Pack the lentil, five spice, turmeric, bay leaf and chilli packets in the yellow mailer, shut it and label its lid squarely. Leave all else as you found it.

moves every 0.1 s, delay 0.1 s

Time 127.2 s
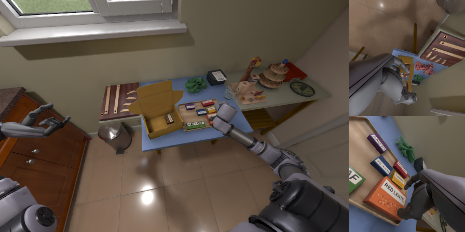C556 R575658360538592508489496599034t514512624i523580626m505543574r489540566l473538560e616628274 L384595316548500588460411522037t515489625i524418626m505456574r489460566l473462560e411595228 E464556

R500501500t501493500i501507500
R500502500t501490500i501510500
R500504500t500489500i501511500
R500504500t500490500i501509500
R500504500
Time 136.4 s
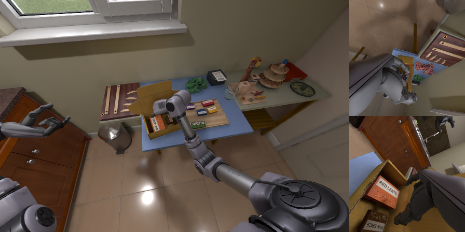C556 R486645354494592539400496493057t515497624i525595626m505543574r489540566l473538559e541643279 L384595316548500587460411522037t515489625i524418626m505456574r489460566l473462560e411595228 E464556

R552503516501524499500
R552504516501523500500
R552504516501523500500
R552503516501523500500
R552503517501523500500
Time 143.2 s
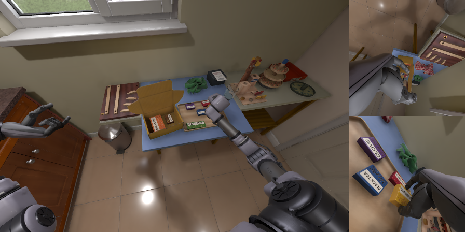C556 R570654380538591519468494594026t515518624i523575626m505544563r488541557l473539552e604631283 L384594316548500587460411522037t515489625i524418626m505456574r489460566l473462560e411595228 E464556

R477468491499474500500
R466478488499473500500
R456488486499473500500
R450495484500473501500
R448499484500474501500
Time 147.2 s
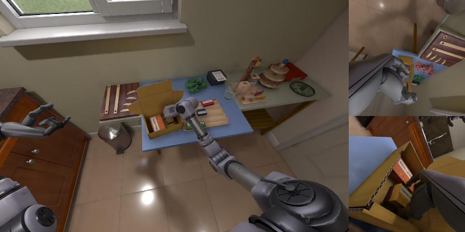C556 R490666360485591539404495474034t515512624i523580626m505544572r489540564l473538558e555644282 L384595316548500588460411522037t515489625i524418626m505456574r489460566l473462560e411595228 E464556

R500471500m500500501
R504460501m500500501
R511454502
R524461504
R539476507500501500500
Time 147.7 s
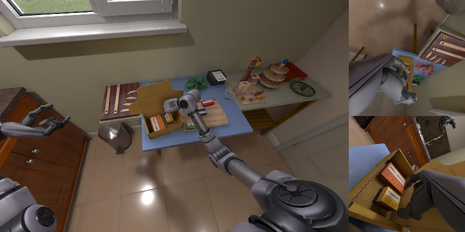C556 R493649360485591539404495474034t515512624i523580626m505544574r489540566l473538559e560640289 L384594316548500587460411522037t515489625i524418626m505456574r489460566l473462560e411595228 E464556

R550491512
R554499516500501500500
R553503521
R551505524501501500500
R550505527
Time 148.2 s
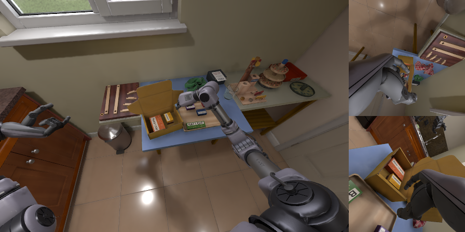C556 R518645368486591540403495476034t515512624i523580626m505544574r489540566l473538559e592629295 L384594316548500587460411522037t515489625i524418626m505456574r489460566l473462560e411595228 E464556

R548505529
R546505531500501500500
R547506532
R547506531501501500500
R548506530
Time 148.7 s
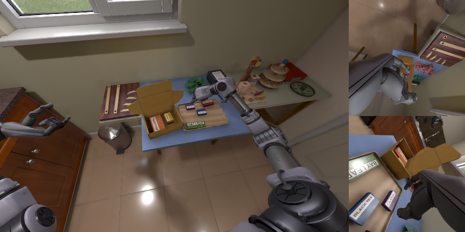C556 R543648384486590541403495477034t515512624i523580626m505544574r489540566l473538559e604615300 L384594316548500588460411522037t515489625i524418626m505456574r489460566l473462560e411595228 E464556

R545511528501501499500
R541519527500502499500
R531526520
R518527512
R508522505
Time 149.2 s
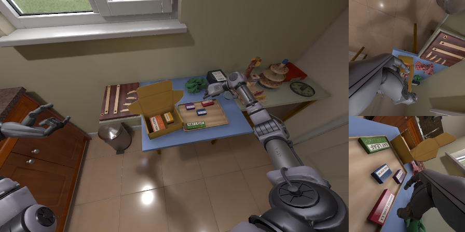C556 R564657397487590541402495479034t515512624i523580626m505544574r489540566l473538559e599612306 L384595316548500588460411522037t515489625i524418626m505456574r489460566l473462560e411595228 E464556

hold
R500503500501501499500
R500500500
hold
hold
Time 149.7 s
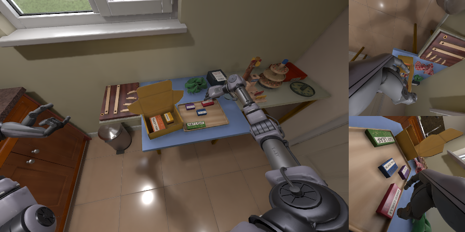C556 R565661398488590542402496480034t515512624i523580626m505544574r489540566l473538559e598613306 L384595316548500588460411522037t515489625i524418626m505456574r489460566l473462560e411595228 E464556

hold
hold
R501499501
hold
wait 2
R500501500t500498500i500502500
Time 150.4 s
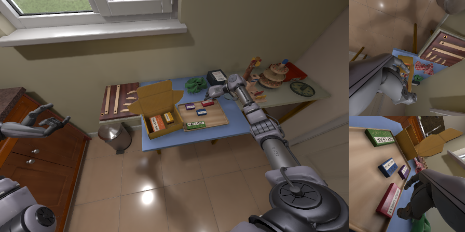C556 R565661398488590542402496480034t515512624i523580626m505544574r489540566l473538559e598613306 L384595316548500588460411522037t515489625i524418626m505456574r489460566l473462560e411595228 E464556

R500502500t500495500i501505500
R500502500t500491500i501509500
R500503500t500489500i501511500
R500503500t500489500i501511500
R500503500t500489500i501511500
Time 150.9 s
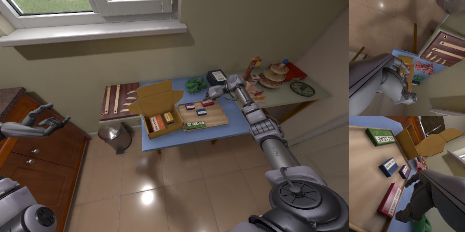C556 R565662398488590542402496480052t515501625i525592626m505544574r489540566l473538559e597613306 L384595316548500588460411522037t515489625i524418626m505456574r489460566l473462560e411595228 E464556

R500503500t500489499i501510499
R500503500i501507499
R499503500
R499503500
R500503500
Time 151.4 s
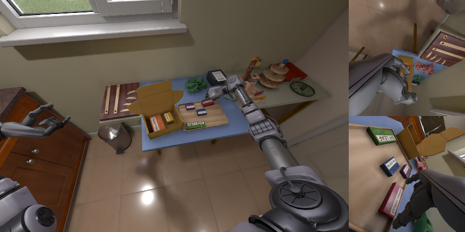C556 R565663398488590542402496480068t515490624i526603625m505544574r489540566l473538559e597613306 L384595316548500588460411522037t515489625i524418626m505456574r489460566l473462560e411595228 E464556

R500502500
R500503500
R500503500
R500503500
R500502500
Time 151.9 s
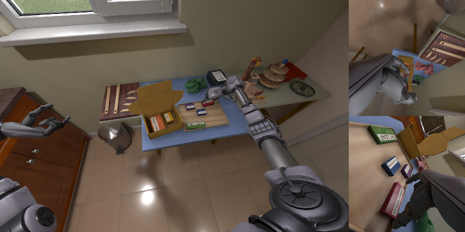C556 R565665398488590542402496480068t515490624i526603625m505544574r489540566l473538559e596614306 L384595316548500588460411522037t515489625i524418626m505456574r489460566l473462560e411595228 E464556

R500503500
R500503500
R500504500
R500506500
R500510500
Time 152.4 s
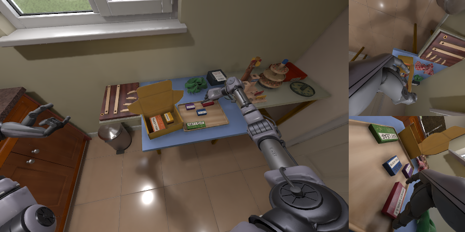C556 R565667398488590542402496480068t515490624i526603625m505544574r489540566l473538559e595614306 L384595316548500588460411522037t515489625i524418626m505456574r489460566l473462560e411595228 E464556

R500511500
R500510500
R500507500
R500504500
hold
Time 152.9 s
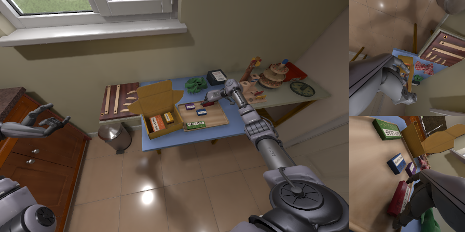C556 R565671398488590542402496480068t515490624i526603625m505544574r489540566l473538559e593615307 L384595316548500588460411522037t515489625i524418626m505456574r489460566l473462560e411595228 E464556

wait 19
Rt500504501i500497501
Rt500507501i499493501
Rt500507501i499493501
Rt500505500i500495500
Rt500503501i500498501
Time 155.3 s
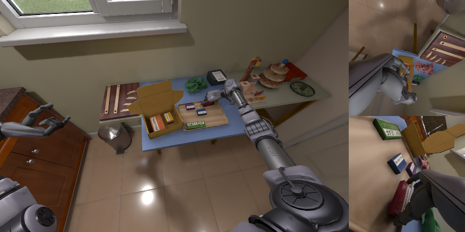C556 R565671398488590542402496480060t515495624i525598626m505544574r489540566l473538559e593615307 L384595316548500588460411522037t515489625i524418626m505456574r489460566l473462560e411595228 E464556

Rt500508502i499493502m500500498r500500498l500500499
Rt500513502i499487502m500500497r500500497l500500497
Rm500500497
Rm500500497r500500497
R500498500t502512502m500500497r500500497l500500498
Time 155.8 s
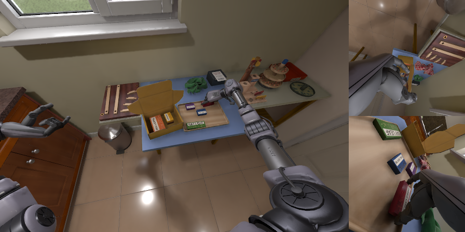C556 R565671398488590542402496480058t514497625i525596626m505544571r489540563l473538556e593615307 L384595316548500588460411522037t515489625i524418626m505456574r489460566l473462560e411595228 E464556

R500494500m500500497l500500498
R501485500m500500497r500500497l500500498
R501475500m500500497l500501498
R499464500
R497456499500499500500m500500497r500501498l500501498
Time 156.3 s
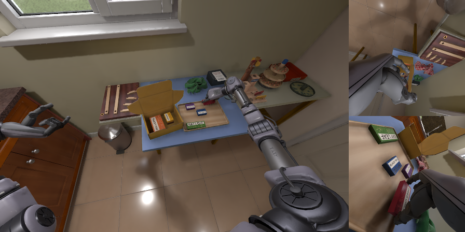C556 R565661398488590542402497480058t515497625i525596626m505544566r489540559l473538553e598613306 L384595316548500587460411522037t515489625i524418626m505456574r489460566l473462560e411595228 E464556

R489456493
R479459487500499501500
R467471480500498501500m500501498r500501498l500501499
R459484475
R455495472
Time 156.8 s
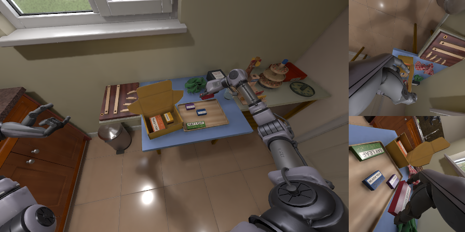C556 R553644390487590542403497477059t515497625i525596626m505545563r488542556l472540551e605611302 L384595316548500587460411522037t515489625i524418626m505456574r489460566l473462560e411595228 E464556

R452499471499499501500
R454500472499498500500
R453500472500498500500
R453500471
R452500471500499501500
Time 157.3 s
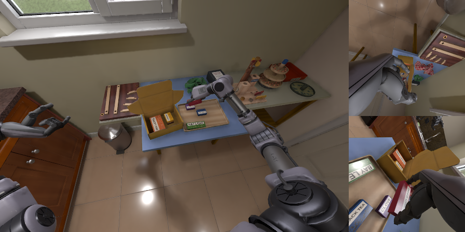C556 R528644375486590542403497476059t515497625i525596626m505545563r488542556l472540551e597623298 L384594316548500587460411522037t515489625i524418626m505456574r489460566l473462560e411595228 E464556

R452500471
R453500472500498500500
R452500471
R452500471
R452500471500499500500
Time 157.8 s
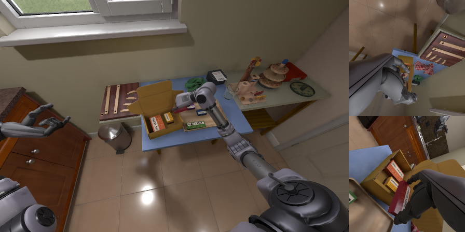C556 R503644360485590541404496474059t515497625i525596626m505545563r488542556l472540551e572638290 L384595316548500588460411522037t515489625i524418626m505456574r489460566l473462560e411595228 E464556

R454500472
R454500472500499500500
R454502472499498500500
R459511475
R467522480500499500500
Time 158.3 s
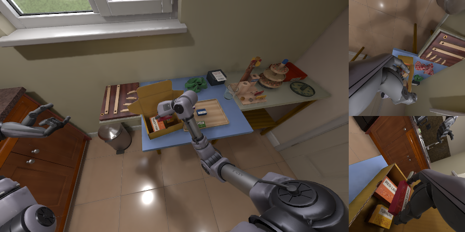C556 R480645346484590540404496471059t515497625i525596626m505545563r488542556l472540551e540644276 L384594316548500588460411522037t515489625i524418626m505456574r489460566l473462560e412595228 E464556

R481532487
R492539493
R499535499
R500526501
R500515501
